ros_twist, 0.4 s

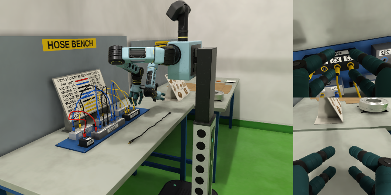R 310 -254 98, -4 -92 -39, -100 5 0, 20, tips 19 -18 131, 19 18 131, -19 18 131, -19 -18 131. L 358 94 138, 9 2 -100, 17 99 3, 21, tips 19 18 131, 19 -18 131, -19 -19 131, -19 19 131. Base. Camera -387 1446 574, 42 -87 -25, -90 -43 -2

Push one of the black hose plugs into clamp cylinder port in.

right_twist: {linear: {x: 0.001, y: -0.005, z: -0.008}, angular: {x: 0.02, y: 0.02, z: 0.04}}
right_gripper: {position: 0.020}
right_thumb: {thumb_x: 0.000, thumb_y: 0.000, thumb_z: 0.000}
right_index: {index_x: 0.000, index_y: 0.000, index_z: 0.000}
right_middle: {middle_x: 0.000, middle_y: 0.000, middle_z: 0.000}
right_ring: {ring_x: 0.000, ring_y: 0.000, ring_z: 0.000}
left_twist: {linear: {x: -0.046, y: 0.099, z: -0.001}, angular: {x: 0.24, y: 0.55, z: -0.82}}
left_gripper: {position: 0.020}
left_thumb: {thumb_x: 0.000, thumb_y: 0.000, thumb_z: 0.000}
left_index: {index_x: 0.000, index_y: 0.000, index_z: 0.000}
left_middle: {middle_x: 0.000, middle_y: 0.000, middle_z: 0.000}
left_ring: {ring_x: 0.000, ring_y: 0.000, ring_z: 0.000}
cmd_vel: {linear: {x: 0.000, y: 0.000}, angular: {z: 0.000}}
